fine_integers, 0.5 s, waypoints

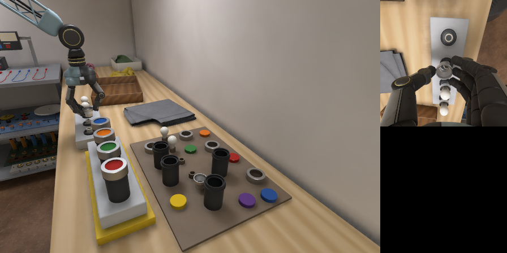R 660 -37 927, 1 -1 -100, -53 85 -1, 37, tips 0 -30 176, 30 26 178, 0 30 178, -30 26 178. Camera -123 -554 1279, 88 9 -46, 11 -99 2
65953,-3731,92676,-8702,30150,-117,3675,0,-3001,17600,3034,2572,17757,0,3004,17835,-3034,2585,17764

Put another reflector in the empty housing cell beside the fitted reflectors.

66393,-2269,92076,-8689,30123,-52,2175,0,-2499,17498,3034,2483,17758,0,2357,17738,-3034,2496,17765
